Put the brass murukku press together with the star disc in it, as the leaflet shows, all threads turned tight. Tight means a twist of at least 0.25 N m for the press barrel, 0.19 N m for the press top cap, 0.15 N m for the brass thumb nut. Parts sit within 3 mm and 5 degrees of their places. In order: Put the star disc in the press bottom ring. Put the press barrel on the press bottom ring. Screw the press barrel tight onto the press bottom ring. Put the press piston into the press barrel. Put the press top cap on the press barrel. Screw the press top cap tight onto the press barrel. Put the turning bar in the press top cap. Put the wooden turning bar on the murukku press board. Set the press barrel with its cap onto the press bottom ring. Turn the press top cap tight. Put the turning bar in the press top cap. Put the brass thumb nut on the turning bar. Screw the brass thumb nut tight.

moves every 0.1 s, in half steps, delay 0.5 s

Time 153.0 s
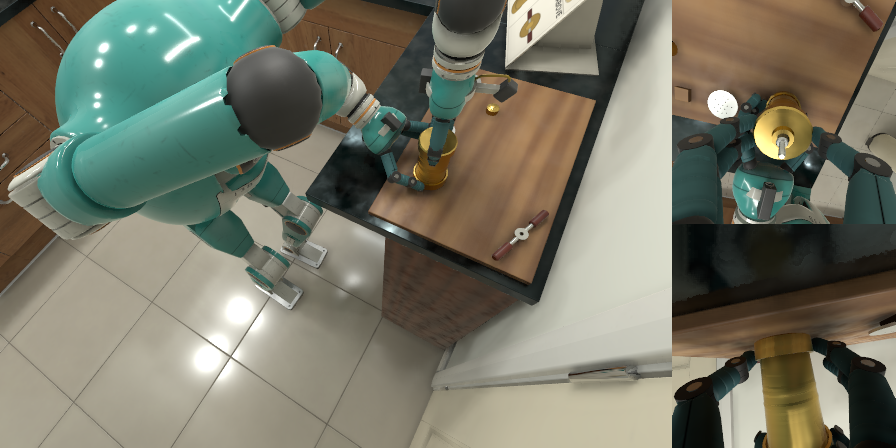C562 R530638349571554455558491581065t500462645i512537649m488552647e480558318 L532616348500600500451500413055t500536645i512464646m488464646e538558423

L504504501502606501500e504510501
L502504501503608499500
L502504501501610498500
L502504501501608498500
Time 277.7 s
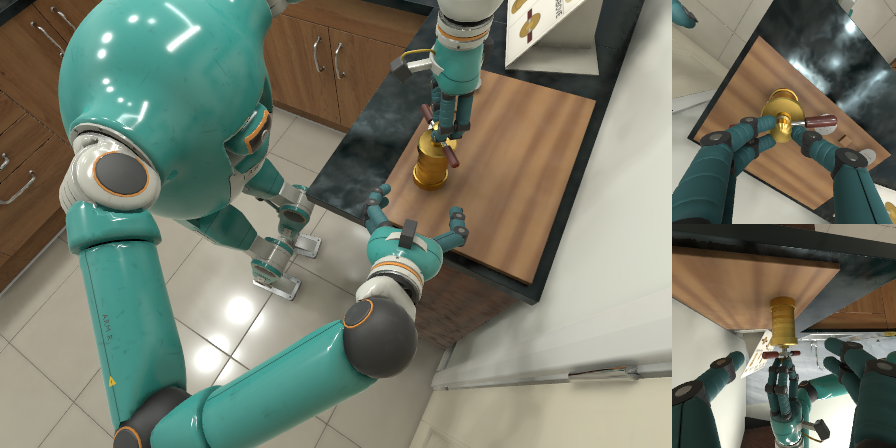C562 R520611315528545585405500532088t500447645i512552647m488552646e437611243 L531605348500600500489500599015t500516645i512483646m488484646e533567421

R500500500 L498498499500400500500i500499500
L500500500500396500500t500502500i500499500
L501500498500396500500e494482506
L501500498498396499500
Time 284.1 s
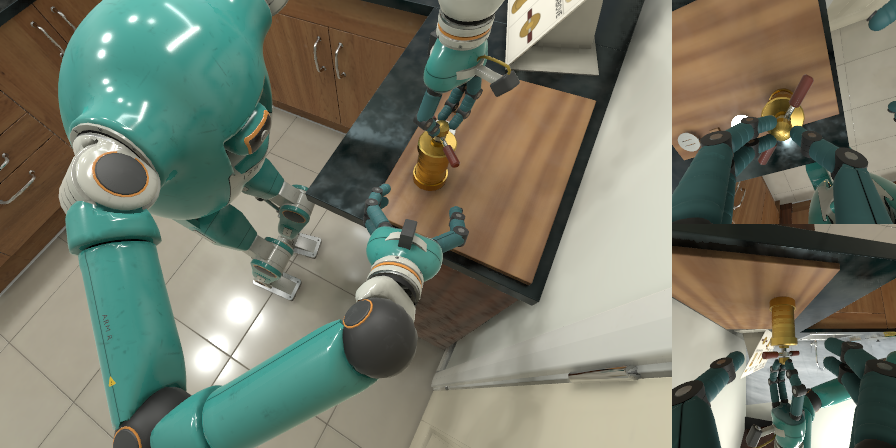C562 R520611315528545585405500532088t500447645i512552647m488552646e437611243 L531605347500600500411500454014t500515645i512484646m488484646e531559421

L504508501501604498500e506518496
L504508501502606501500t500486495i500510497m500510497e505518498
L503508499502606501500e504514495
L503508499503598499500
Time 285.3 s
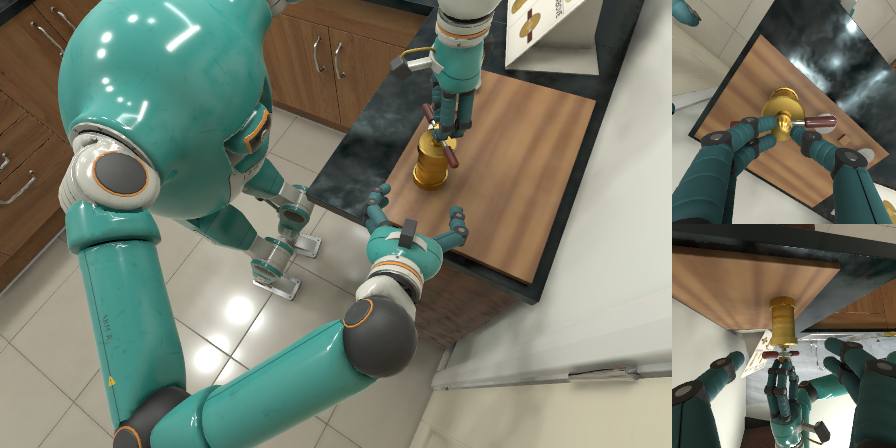C562 R520611316528545585405500532088t500447645i512552647m488552646e437611243 L532605348501600499488501599014t500516645i512484646m488484646e533567420

L501498498500484500500t500503500i500497500m500497500
L500498500500452500500t500503500i500496500m500496500
L500500500500416500500m500498500
L500500500498398499500i500499500
L500500500497394501500t500502500m500499500e495484507
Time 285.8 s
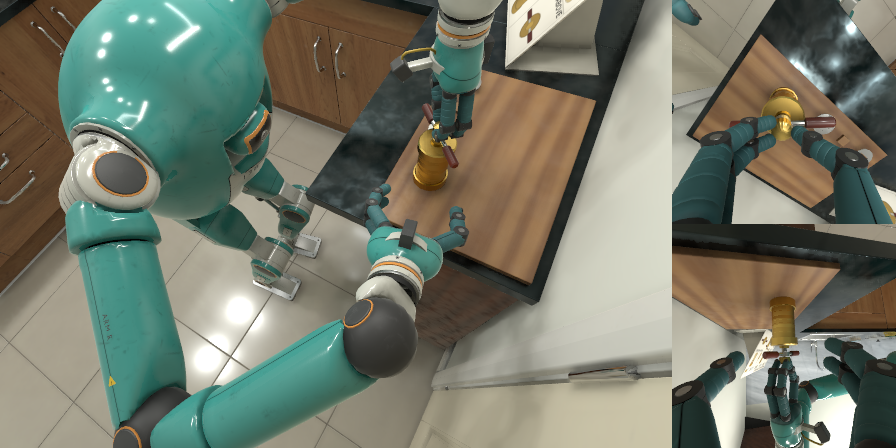C562 R520611315528545585405500532088t500447645i512552647m488552646e437611243 L531605348500600500485500599017t500517646i512483646m488483646e533566420

L498500499497394501500i500499500
L500500500500394500500
L501500498500394500500t500501500
L501500498500394500500e493480502
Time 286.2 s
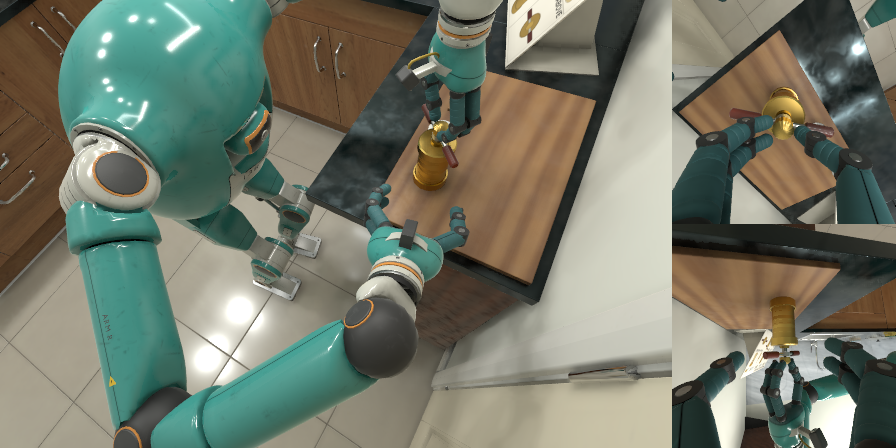C562 R520611315528545585405500532088t500447645i512552647m488552646e437611243 L532604348500600500444500583023t500520646i512479646m488480646e533565420

L498500499498394499500
L500500500498394499500
L500500500499394502500
L501500498499394502500e493482502
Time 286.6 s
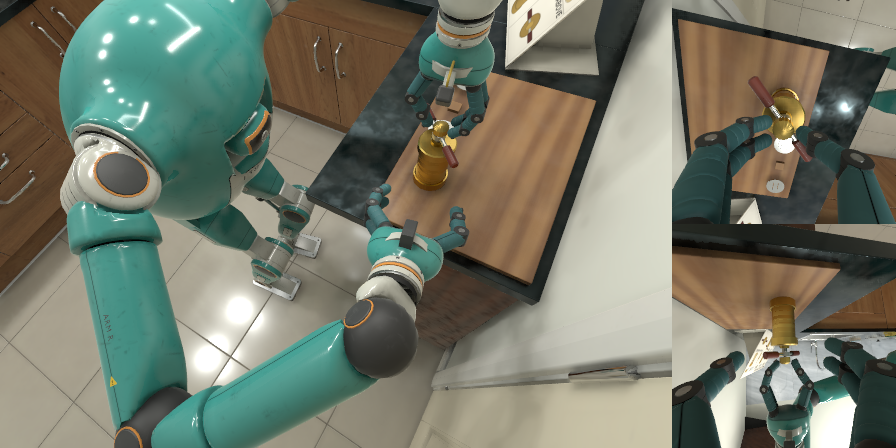C562 R520611315528545585405500532088t500447645i512552647m488552646e437611243 L531605348500600501402500519026t500522646i512479646m488479646e532562421

L501500498498396499500
L500500500498394499500
L502500501500394500500
L502500501500394500500e491480501
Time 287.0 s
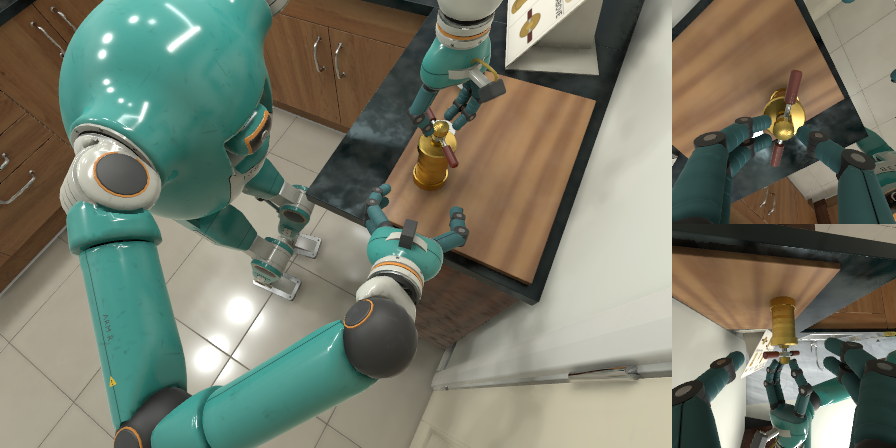C562 R520611315528545585405500532088t500447645i512552647m488552646e437611243 L531604348500600500418500443026t500523646i512478646m488479646e530558421

L500500500500394500500
L500500500499396502500
L502500501497394501500e490480503
L502500501498394499500
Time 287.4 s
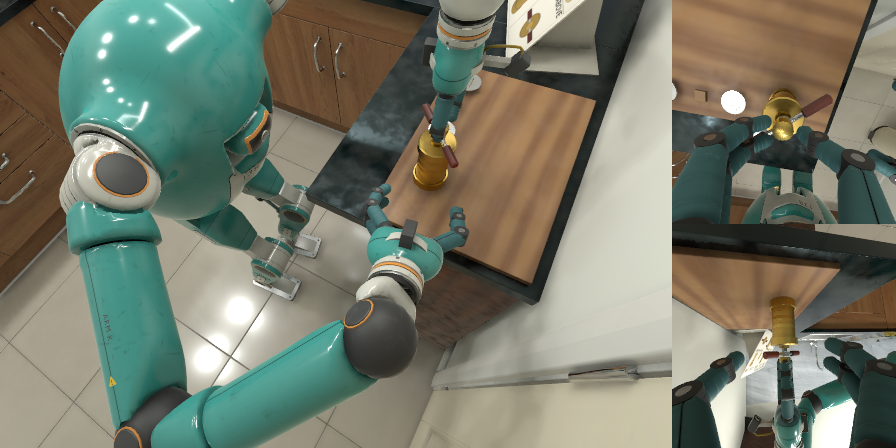C562 R520611315528545585405500532088t500447645i512552647m488552646e437611243 L531604347500600500482500402026t500523646i512478646m488479646e529555422

L500498500500394500500
L500500500500394500500e487478500
L500500500500394500500
L499500502499394502500
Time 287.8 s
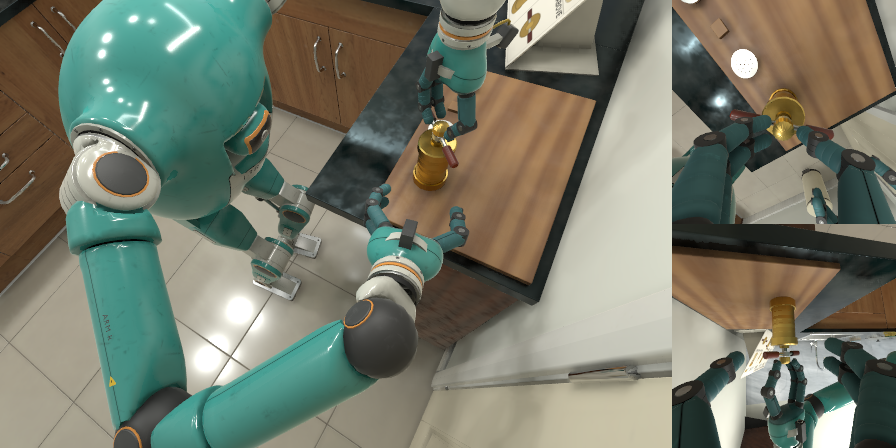C562 R520611315528545585405500532088t500447645i512552647m488552646e437611243 L532605347499600500557500418026t500523646i512478646m488479646e527550422

L499500502499394502500
L499500502500394500500e483474500
L500500500500394500500
L500500500500394500500
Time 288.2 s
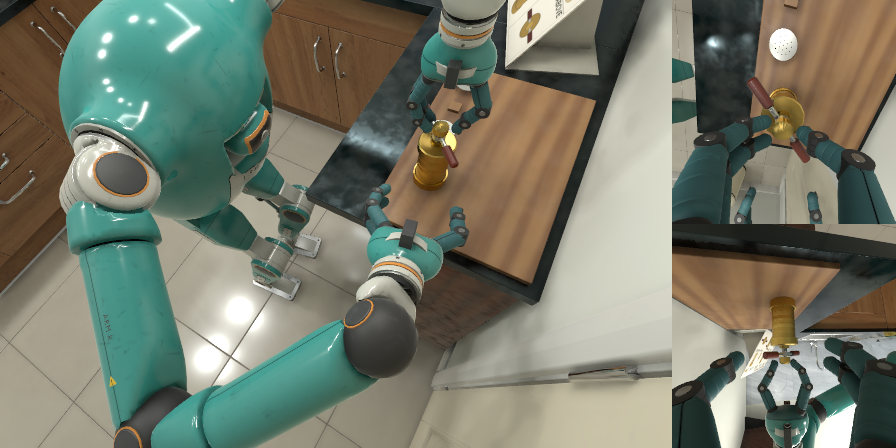C562 R520611315528545585405500532088t500447645i512552647m488552646e437612243 L532604347500600500599500483026t500523646i512478646m488479646e524546422

L499500502500396500500
L497500501500402500500
L498500499498438499500
L500500500500476500500
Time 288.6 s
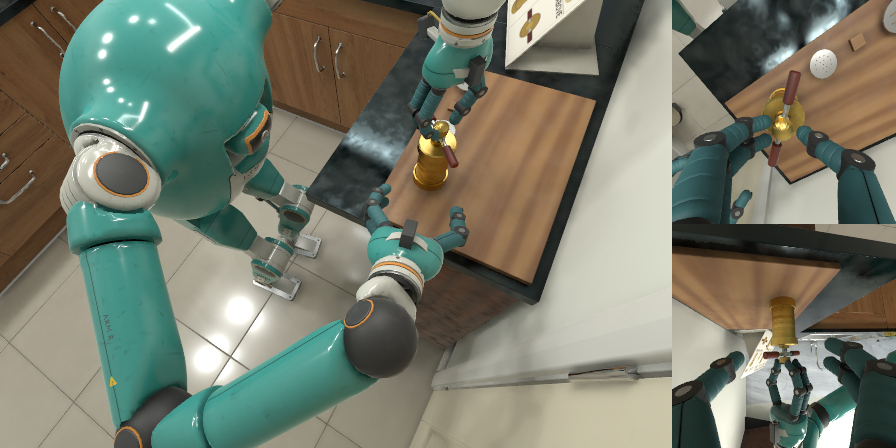C562 R520611315528545585405500532088t500447645i512552647m488552646e437612243 L532604348500600500581500558026t500523646i512478646m488479646e521541422

hold
hold
L500500500500504500500t500495500i500503501m500503501
L500500500500508500500i500510501m500504501
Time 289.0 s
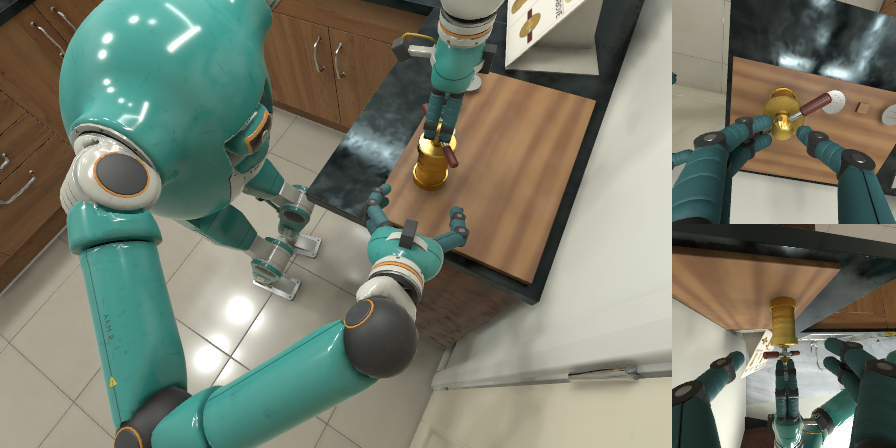C562 R520611315528545585405500532088t500447645i512552647m488552646e437611243 L532604348500600500522500598026t500523646i512478646m488479646e519537422

L500500500500510500500t500495500i500506500m500504500
L500500500500508500500t500495500i500506500m500506500
L500504500500508500500t500499499i500502499m500501499
L500506500500514500500t500493497i500507497m500505498
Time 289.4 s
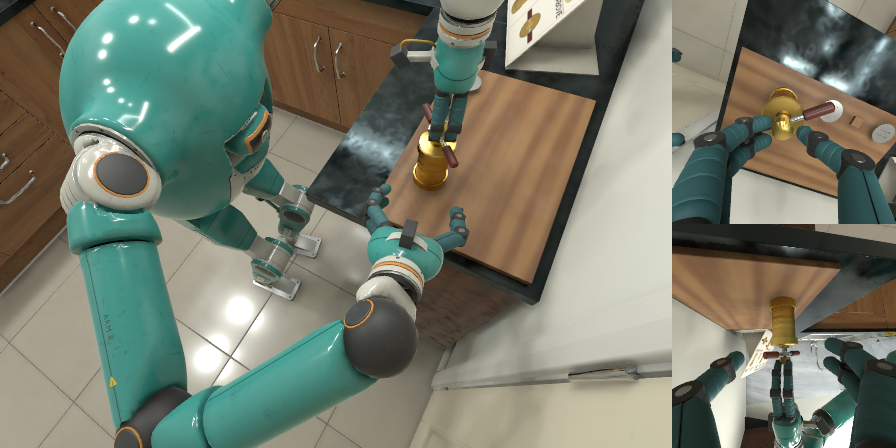C562 R520611315528545585405500532088t500447645i512552647m488552646e437611243 L532604348500600500518500598026t500522646i512478646m488479646e519537421

L502506501500548500500t500487494i500512495m500509496e506508502
L502506501500584500500t500482492i500515494m500512495
L502506501500602500500t500483493m500512496
L502506501500606500500
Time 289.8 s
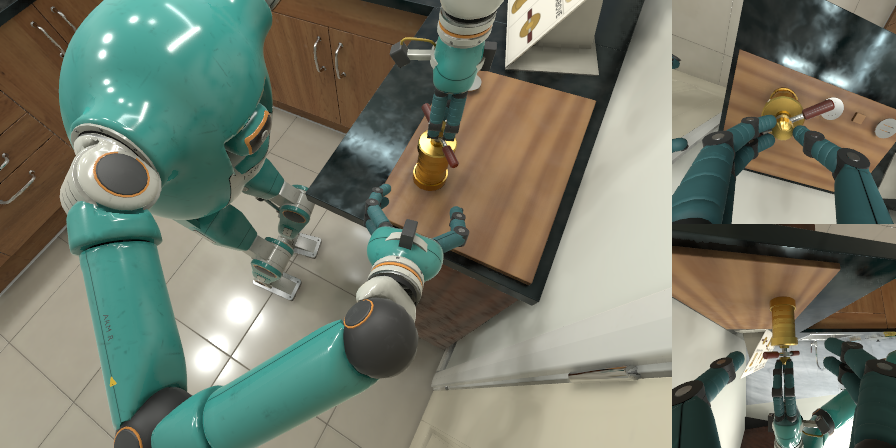C562 R520611315528545585405500532088t500447645i512552647m488552646e437611243 L532604348500600500524500597017t500518646i512483648m488483647e519538422

L502506501500606500500
L501506498503606499500e513520498
L501506498503608499500
L501508498502606501500
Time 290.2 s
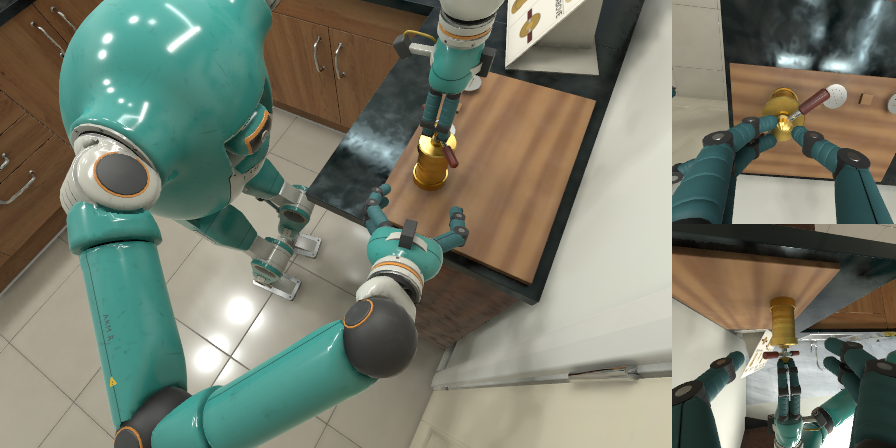C562 R520611315528545585405500532088t500447645i512552647m488552646e437612243 L532605348500600500563500578014t500516645i512485646m488485646e521541422

L502508501502606501500t500486495i500513496m500510497
L500508500500608500500e511520499
L500508500500606500500e508516501
L500508500503606499500
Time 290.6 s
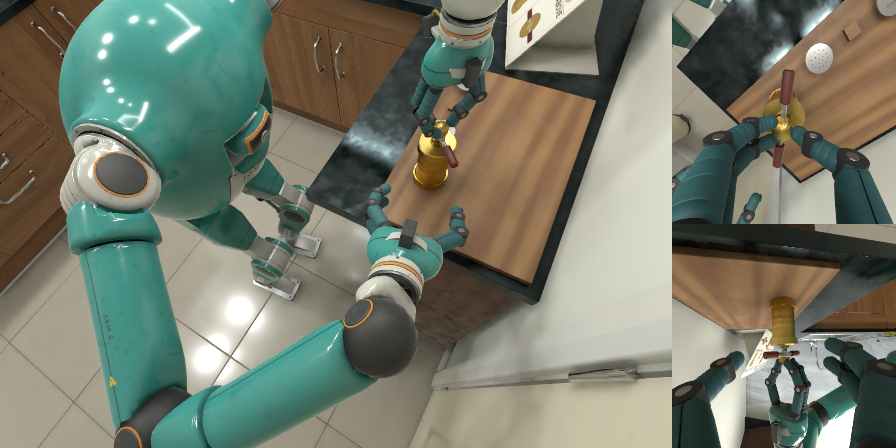C562 R520611315528545585405500532088t500447645i512552647m488552646e437611243 L532605348500600500599500511013t500516644i512485646m488485646e524545422

L500508500503606499500
L500508500502606501500
L499508502502606501500
L499508502502606501500e509520499
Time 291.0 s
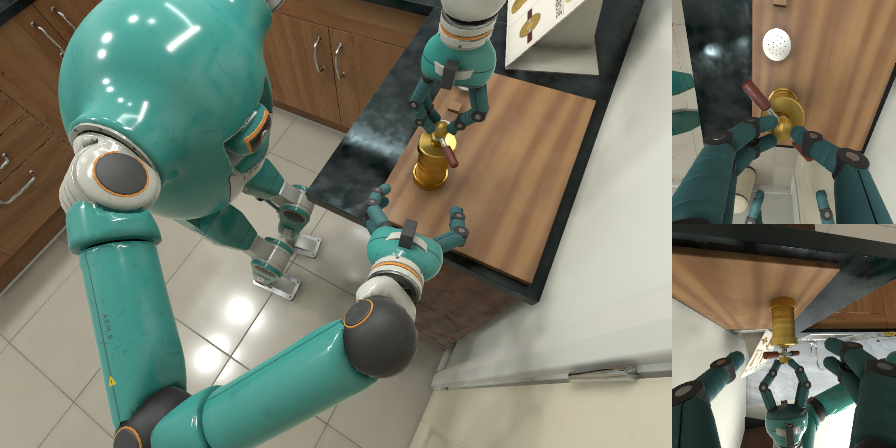C562 R520611315528545585405500532088t500447645i512552647m488552646e437612243 L532605347500600499578500438014t500516645i512485647m488485646e527550423

L499508502503608499500t500488495i500512495m500509497e507516498
L501508503503606499500t500490496i500510496m500507497e507516498
L501508503502604501500t500495498i500507497m500504498e507518498
L501510503502606501500t500497499i500505498m500502499
